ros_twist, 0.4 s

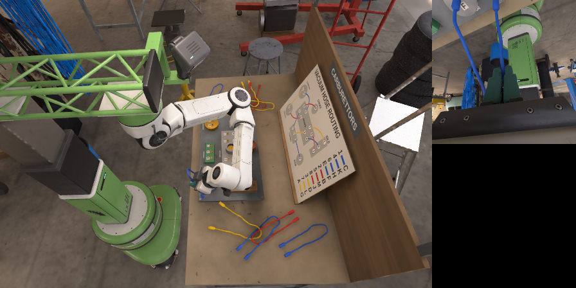R 442 -74 202, -59 25 -77, -29 -95 -8, 8. Base. Camera 592 -493 1125, -5 55 -84, 100 0 -7

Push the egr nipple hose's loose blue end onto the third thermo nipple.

twist: {linear: {x: 0.000, y: 0.000, z: 0.000}, angular: {x: 0.00, y: 0.00, z: 0.00}}
gripper: {position: 0.000}
cmd_vel: {linear: {x: 0.000, y: 0.000}, angular: {z: 0.000}}
